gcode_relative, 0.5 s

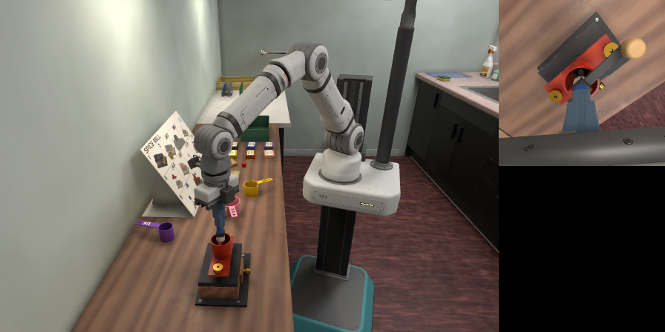R 625 -241 198, 1 0 -100, -95 30 0, 0. Base. Camera 1231 90 704, -83 -33 -45, -36 93 -2

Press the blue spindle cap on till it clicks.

G91 G1 X0.2 Y0.1 Z3.2 A-0.2 B0.0 C0.0 S30.0
